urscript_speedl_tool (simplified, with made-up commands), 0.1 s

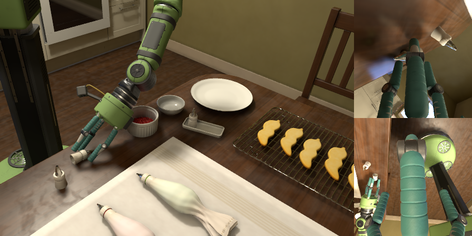R -492 255 463, 0 100 0, -100 0 -8, 102. L -194 524 567, -56 62 -55, 39 -40 -83, 40. Camera 551, 4 59 81, 100 -6 0

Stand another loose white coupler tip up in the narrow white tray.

right: speedl(in_tool([0.000, 0.000, 0.000, 0.00, 0.00, 0.00]), a=5)
right: rq_move(0)
left: speedl(in_tool([-0.006, 0.005, -0.006, 0.00, 0.00, 0.00]), a=5)
left: rq_move(200)
